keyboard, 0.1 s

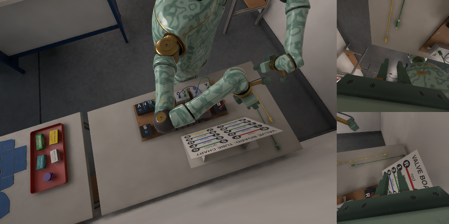R 328 671 262, 62 77 -15, 18 -32 -93, 24. L 435 767 512, -16 87 47, -94 1 -33, 24. Base. Camera 1801, -7 94 33, 100 7 0

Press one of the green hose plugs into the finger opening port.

B 3 1 -0.1
